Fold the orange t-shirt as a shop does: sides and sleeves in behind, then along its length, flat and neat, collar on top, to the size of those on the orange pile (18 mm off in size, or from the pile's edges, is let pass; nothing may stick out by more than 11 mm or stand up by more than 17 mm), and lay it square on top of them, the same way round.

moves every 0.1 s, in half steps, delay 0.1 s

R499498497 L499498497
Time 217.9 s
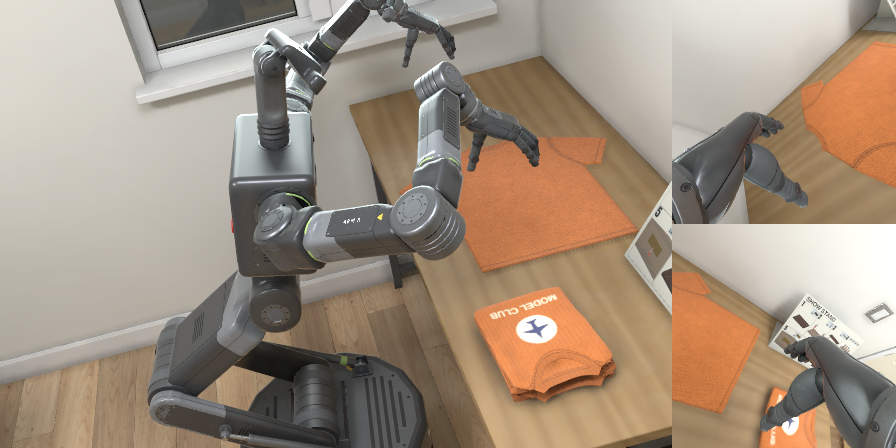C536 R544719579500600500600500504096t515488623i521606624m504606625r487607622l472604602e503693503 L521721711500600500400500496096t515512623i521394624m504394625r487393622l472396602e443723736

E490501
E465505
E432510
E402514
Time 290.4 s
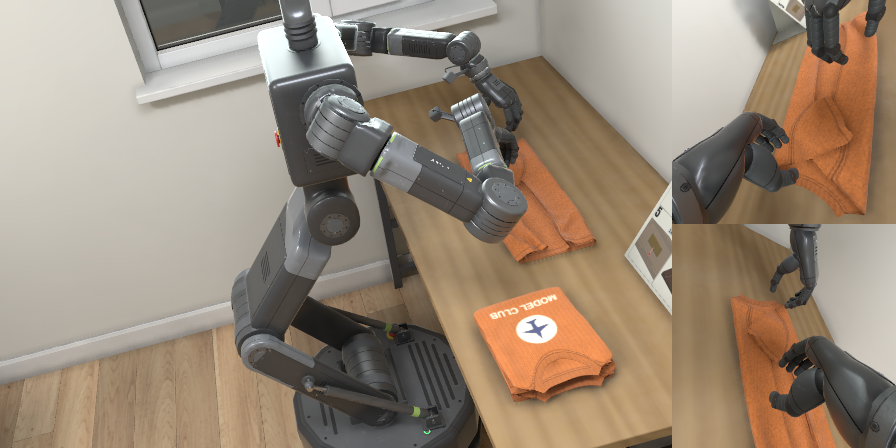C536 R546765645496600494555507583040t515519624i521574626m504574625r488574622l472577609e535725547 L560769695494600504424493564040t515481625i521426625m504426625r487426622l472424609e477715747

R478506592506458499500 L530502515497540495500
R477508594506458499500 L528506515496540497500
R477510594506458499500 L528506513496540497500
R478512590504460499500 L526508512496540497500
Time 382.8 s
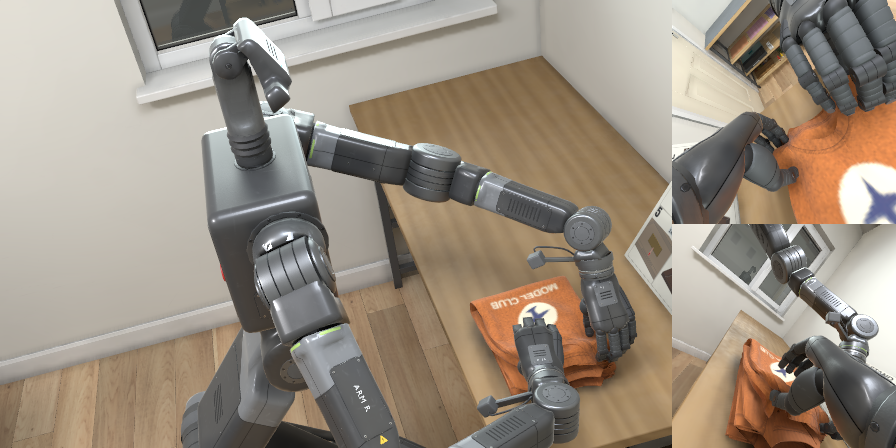C536 R538769498501576565502435576035t515522624i521572625m504572625r487572621l473575609e479730407 L571777505497599515484485598040t515479625i521425625m504424625r488429622l473427610e509709564

R507498505
R506498503
R504498503
R504498503
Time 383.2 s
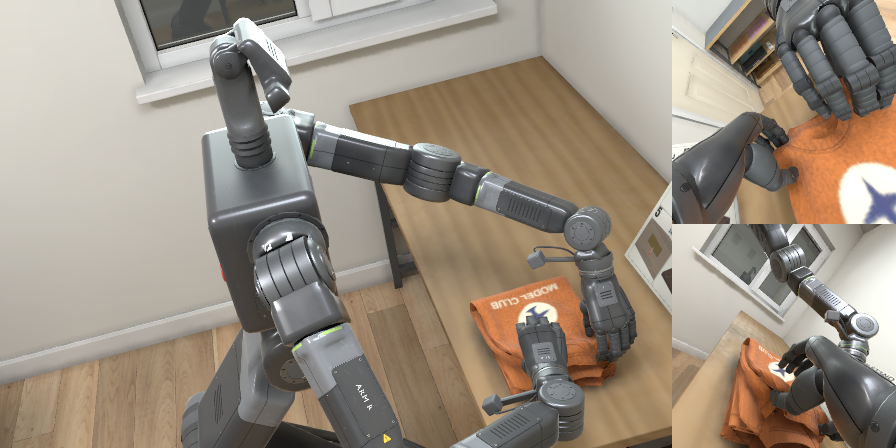C536 R539769499500576565501435576035t515522624i521572625m504572625r487572621l473575609e480730409 L571777506497599515484485598040t515479625i521425625m504424625r488429622l473427610e509709564

hold
hold
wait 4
R496496501
hold
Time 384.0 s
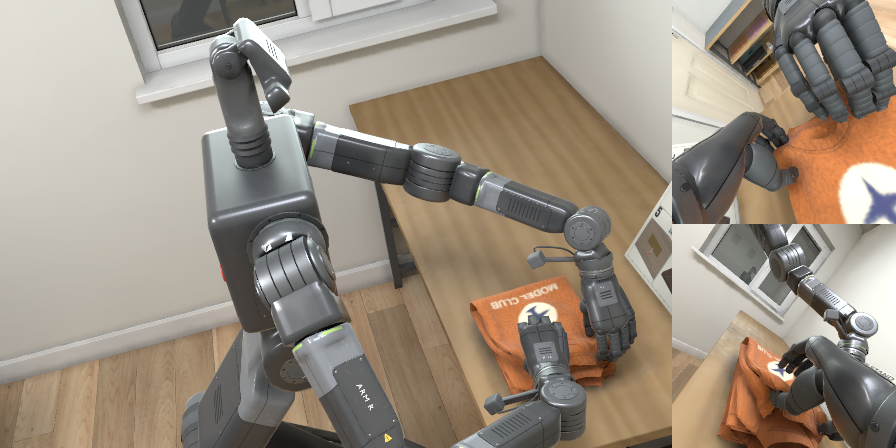C536 R540769499501576565501435576035t515522624i521572625m504572625r487572621l473575609e481731409 L571777506497599515484485598040t515479625i521425625m504424625r488429622l473427610e509709564

R498498502
hold
hold
R498496502498498500500
R498494502
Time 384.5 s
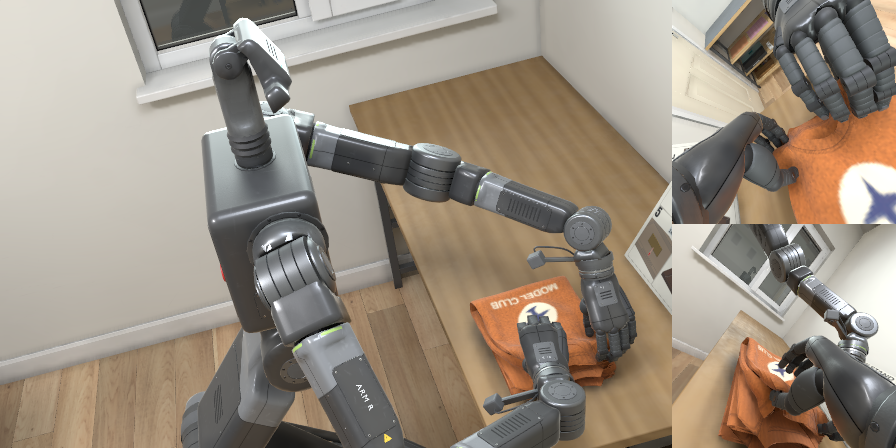C536 R540769499501576565501435576035t515522624i521572625m504572625r487572621l473575609e480731409 L571777506497599515484485598040t515479625i521425625m504424625r488429622l473427610e509709564

R498492502498496498500
R498492502
R498492502500496500500
R498492502500496500500
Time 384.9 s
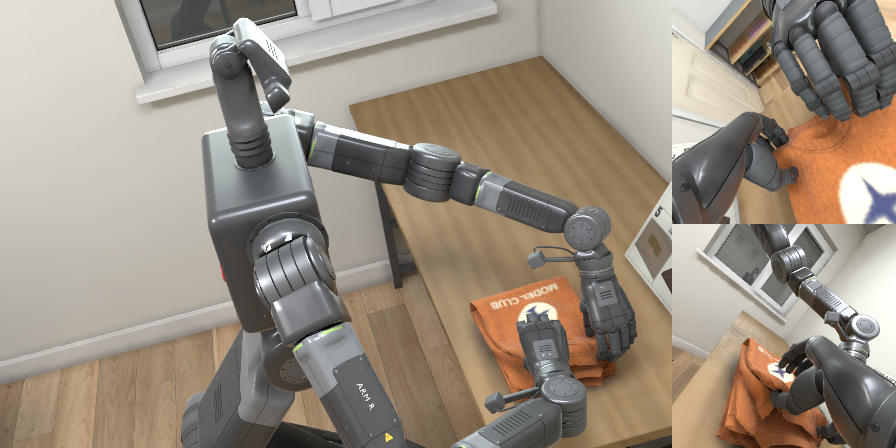C536 R540768499500577564499436577035t515522624i521572625m504572625r487572621l473575609e481730409 L571777506497599515484485598040t515479625i521425625m504424625r488429622l473427610e509709564

R500494502500496500500
R501494504498496500500
R505496505500494500500
R507496505500494500500
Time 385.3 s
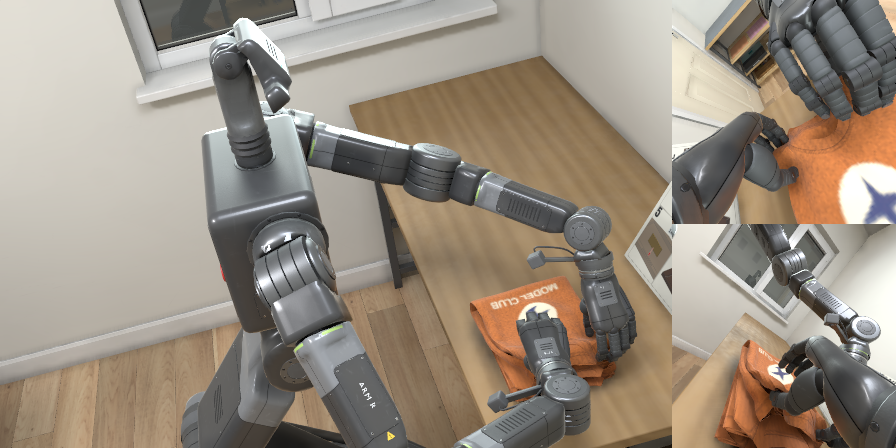C536 R540767499498577564497436577035t515522624i521572625m504572625r487572621l473575609e482730409 L571777506497599515484485598040t515479625i521425625m504424625r488429622l473427610e509709564

R512496504500494500500
R514494504500494500500
R514496504500494500500
R510498504500494500500
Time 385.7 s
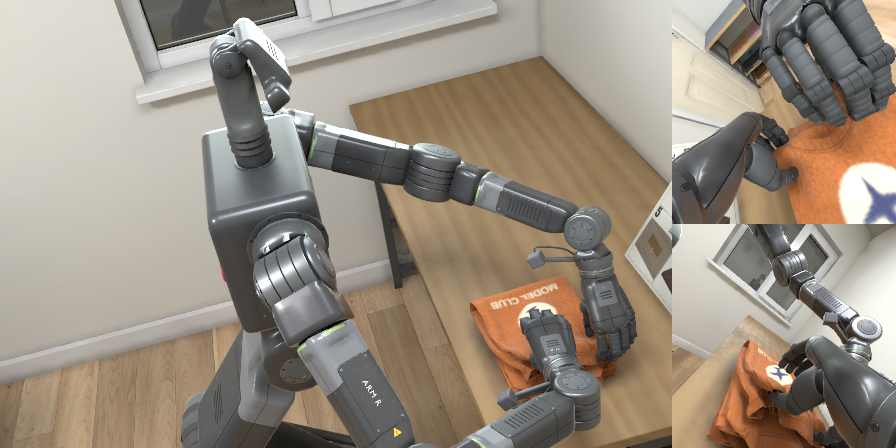C536 R542766500495577564494436577035t515522624i521572625m504572625r487572621l473575609e485730412 L571777506497599515484485598040t515479625i521425625m504424625r488429622l473427610e509709564

R508500503
R508500503500496500500
R508502503498496500500
R506502503498496500500
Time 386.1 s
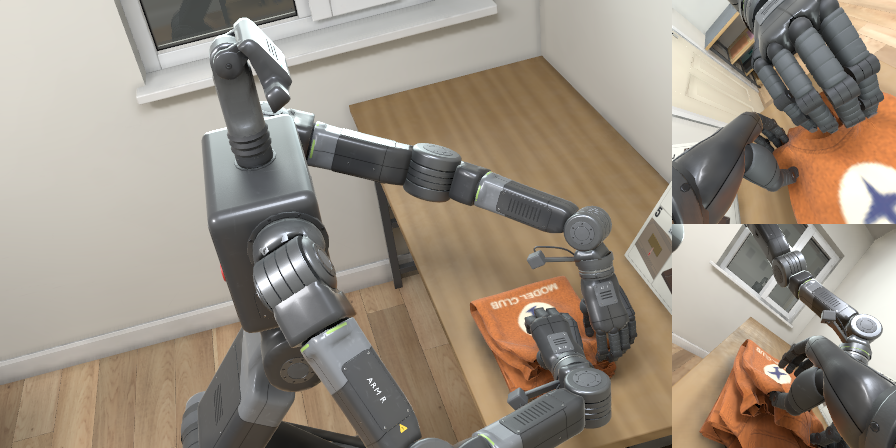C536 R544767500493577564492436576035t515522624i521572625m504572625r487572621l473575609e488731414 L571777506497599515484485598040t515479625i521425625m504424625r488429622l473427610e509709564

R506500503500496498500
R502500502
R502500502
hold
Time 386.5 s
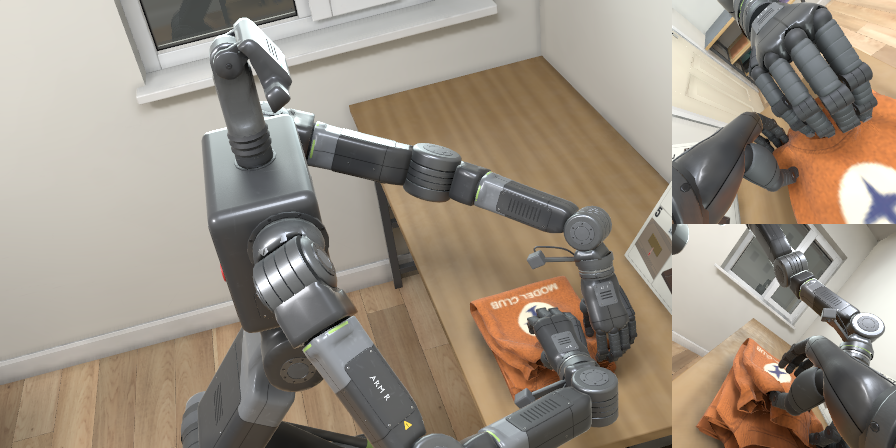C536 R545767501492577564489436576035t515522624i521572625m504572625r487572621l473575609e490732416 L571777506497599515484485598040t515479625i521425625m504424625r488429622l473427610e509709564

hold
hold
R497498504
hold
R499500506
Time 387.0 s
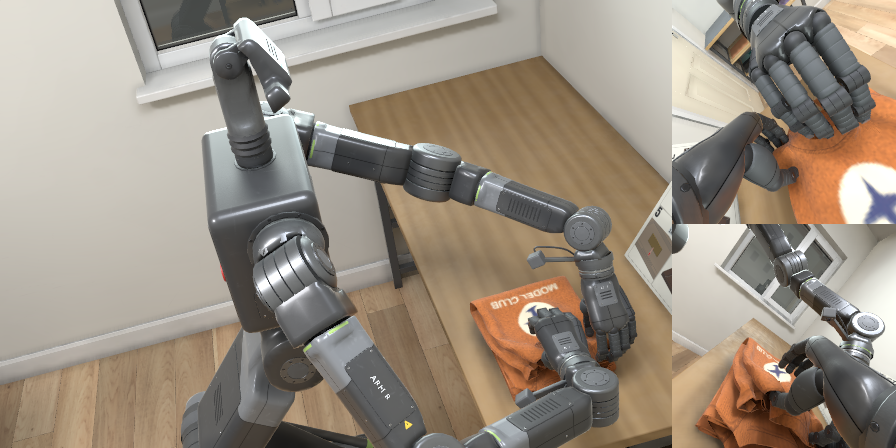C536 R546767501492577564489436576035t515522624i521572625m504572625r487572621l473575609e490732416 L571777506497599515484485598040t515479625i521425625m504424625r488429622l473427610e509709564

R499502508500500502500
R498502510
R498502510
R498504510
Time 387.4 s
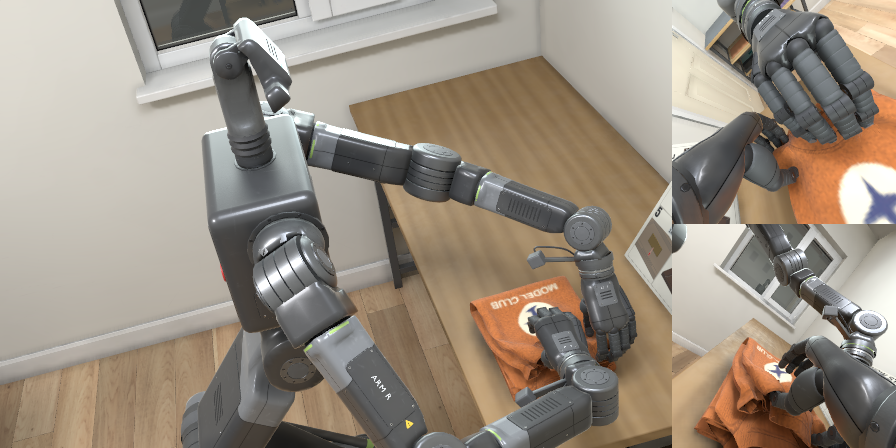C536 R546768502491577564490436576035t515522624i521572625m504572625r487572621l473575609e491732417 L571777506497599515484485598040t515479625i521425625m504424625r488429622l473427610e509709564

R499504508
R499504508
R497506506500502500500
R495508505
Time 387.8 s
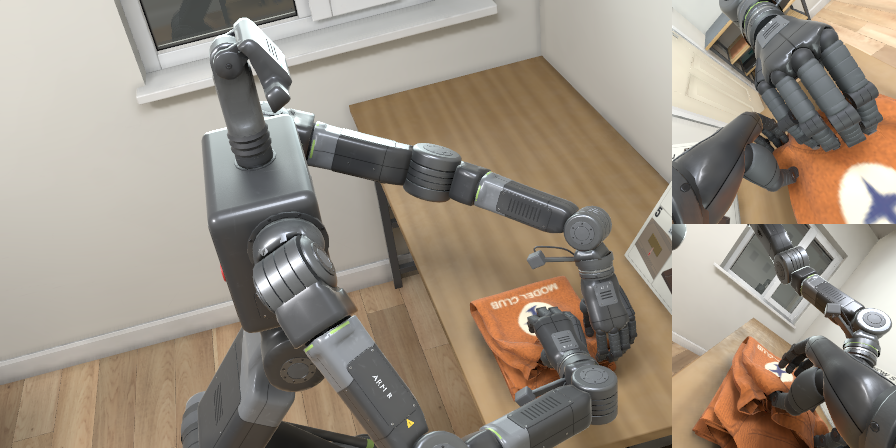C536 R546769504491577564490436576035t515522624i521572625m504572625r487572621l473575609e491733418 L571777506497599515484485598040t515479625i521425625m504424625r488429622l473427610e509709564

R495508505498502500500
R493508503498502500500
R491506503500502500500
R490504500500504500500
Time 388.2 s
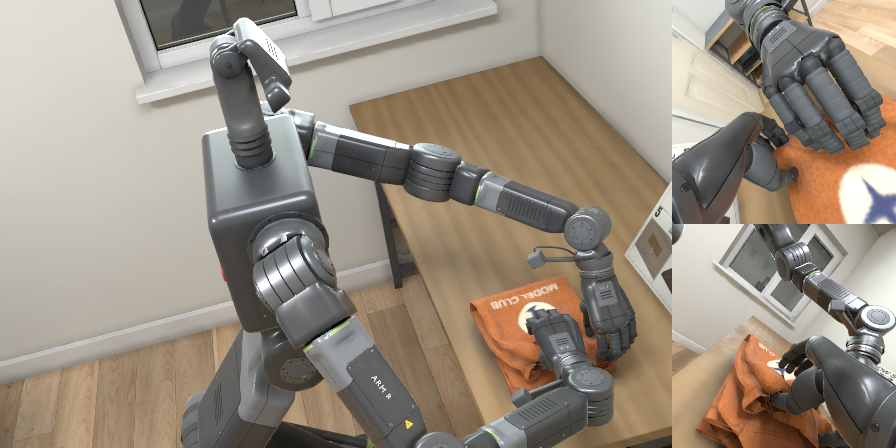C536 R545771504492577563491436577035t515522624i521572625m504572625r487572621l473575609e490734418 L571777506497599515484485598040t515479625i521425625m504424625r488429622l473427610e509709564

R488502500500504500500t499499500
R484500497500504500500
R482500497500504500500e484494483
R482498499500506500500e484492483
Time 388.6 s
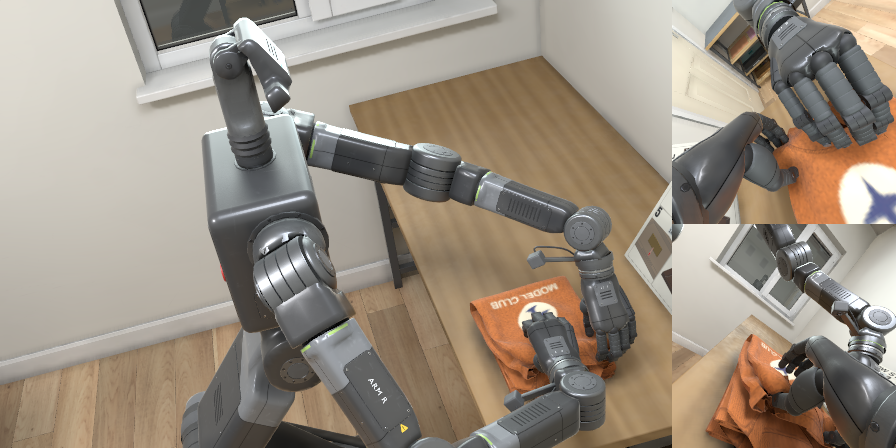C536 R543772503494577564493436577036t514521624i521572625m504572625r487572621l473575609e488734417 L571777506497599515484485598040t515479625i521425625m504424625r488429622l473427610e509709564

R482500499t501499500
R482500497500504500500
R484498497500504498500
R484498497500506498500
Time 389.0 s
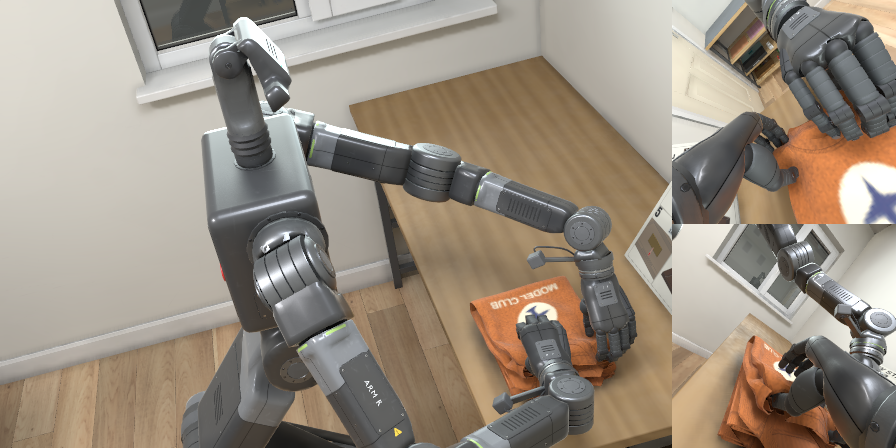C536 R540772503496577564496436577036t515521624i521572625m504572625r487572621l473575609e485733414 L571777506497599515484485598040t515479625i521425625m504424625r488429622l473427610e509709564

R486498496t501500500
R486498496500504500500
R486498498500504500500
R486498500500504500500
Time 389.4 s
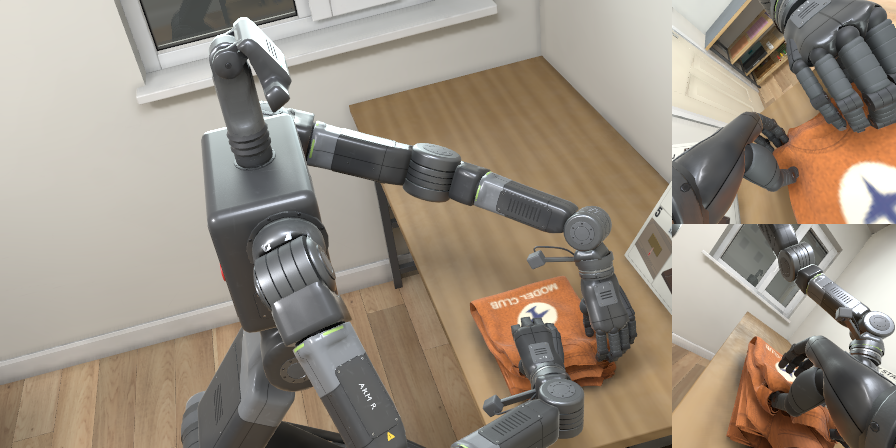C536 R537772502498577564498436577036t515521624i521572625m504572625r487572621l473575609e481732411 L571777506497599515484485598040t515479625i521425625m504424625r488429622l473427610e509709564

R488498498500504500500t500501500
R490498498
R490498498500502500500
R492498499500502500500
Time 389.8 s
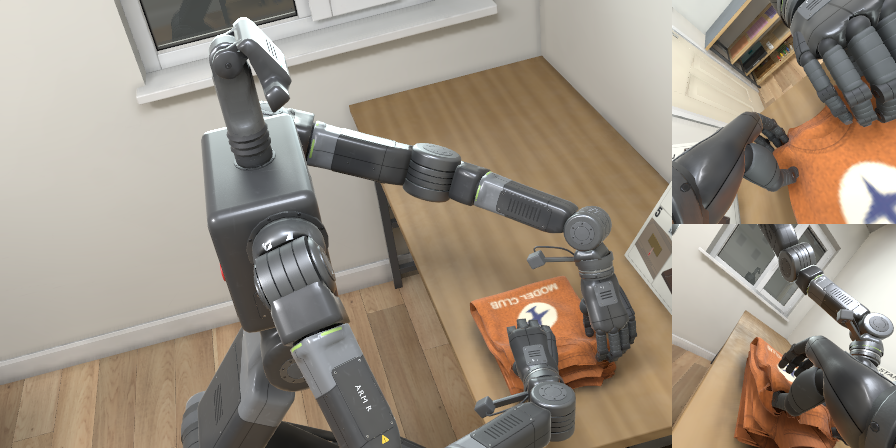C536 R535772501500577564500436577035t515522624i521572625m504572625r487572621l473575609e479732409 L571777506497599515484485598040t515479625i521425625m504424625r488429622l473427610e509709564

R492498499500502500500
hold
hold
hold
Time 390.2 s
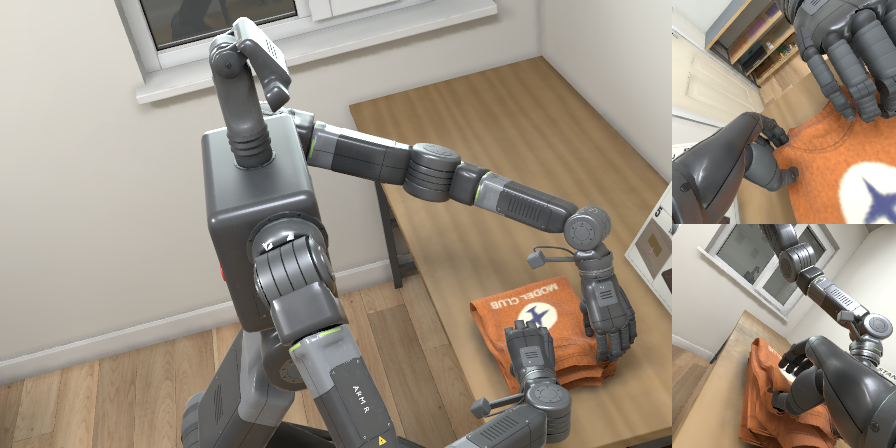C536 R534772501500577564500436577035t515522624i521572625m504572625r487572621l473575609e477731409 L571777506497599515484485598040t515479625i521425625m504424625r488429622l473427610e509709564

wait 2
R498498502500502500500
R496498501
R494498501500504500500
R492498499500504500500
R490498498500504500500
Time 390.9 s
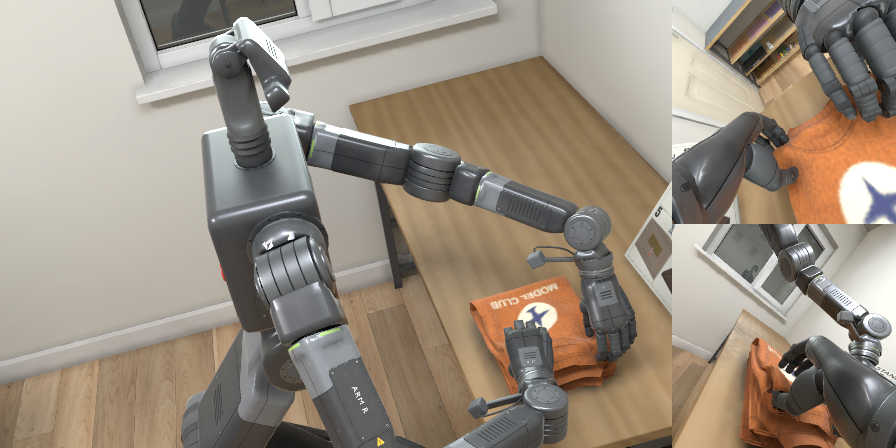C536 R534772501501577564502436577035t515522624i521572625m504572625r487572621l473575609e477731408 L571777506497599515484485598040t515479625i521425625m504424625r488429622l473427610e509709564

R490498498500504500500
R490498500500506500500
R490498500500506500500
R488498500500506500500
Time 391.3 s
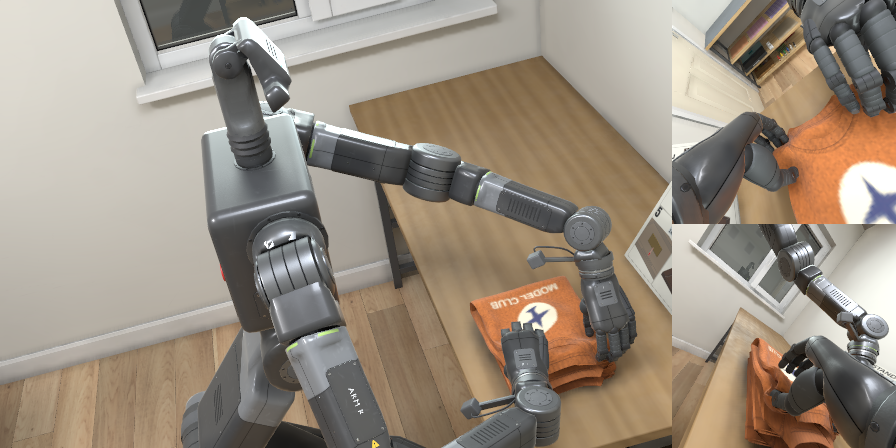C536 R532772500503577564505436577035t515522624i521572625m504572625r487572621l473575609e474731407 L571777506497599515484485598040t515479625i521425625m504424625r488429622l473427610e509709564

R490498498500506500500
R490498498500506500500
R492496499500506500500
R492498499
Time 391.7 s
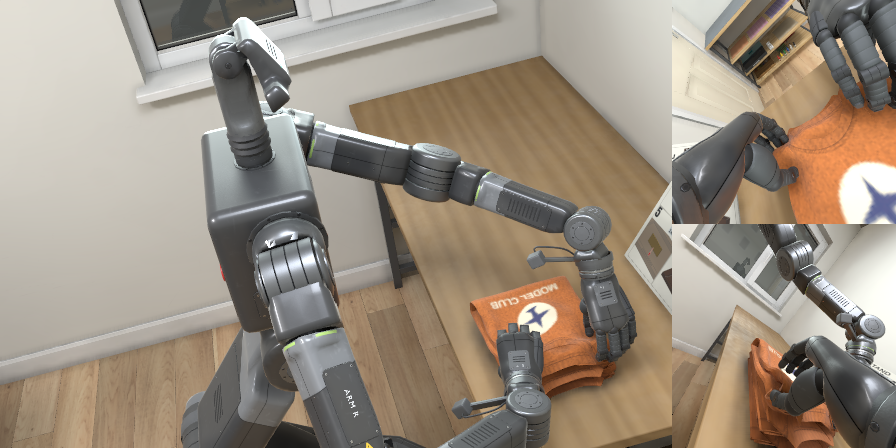C536 R531772500506577564508436576035t515522624i521572625m504572625r487572621l473575609e471730405 L571777506497599515484485598040t515479625i521425625m504424625r488429622l473427610e509709564

R492498499500504500500
hold
R494498501500504500500
hold
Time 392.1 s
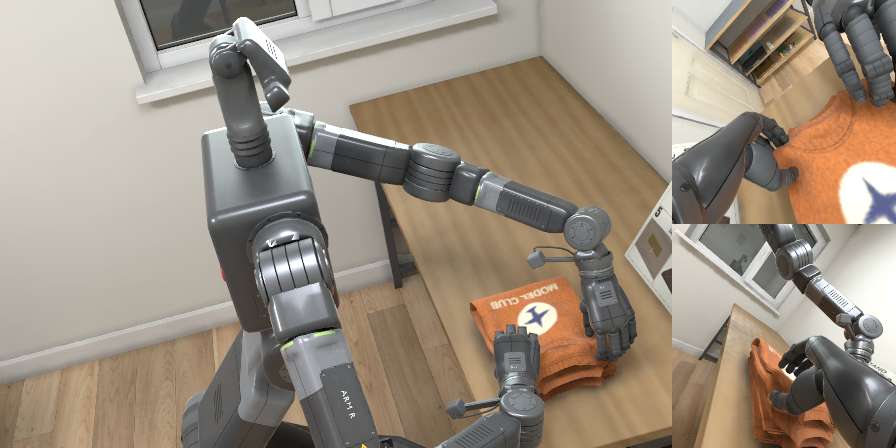C536 R530772499508577564510436576035t515522624i521572625m504572625r487572621l473575609e469729404 L571777506497599515484485598040t515479625i521425625m504424625r488429622l473427610e509709564

hold
hold
R500500500
R500500498
R501500494500500498500
